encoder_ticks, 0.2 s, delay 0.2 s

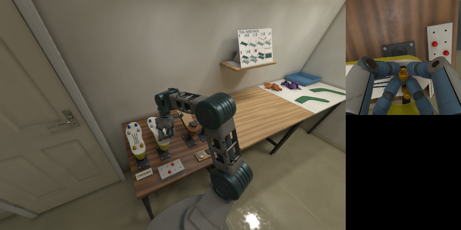R joints 64 -81 22 94 0 65 -110, 517 -31 203, 0 0 -100, -61 79 0, 21, tips 0 -20 157, 20 0 157, 0 20 158, -20 0 157. Torso joints 583. Base. Camera 18 130 795, 71 -30 -64, -39 -92 0
2781,1121,2294,3116,2046,2784,792,21,0,-20,157,20,0,157,0,20,158,-20,0,157,583,0,0,2048

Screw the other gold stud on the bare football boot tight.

2779,1122,2294,3121,2048,2777,205,19,0,-18,157,18,0,157,0,17,158,-18,0,157,582,0,0,2048
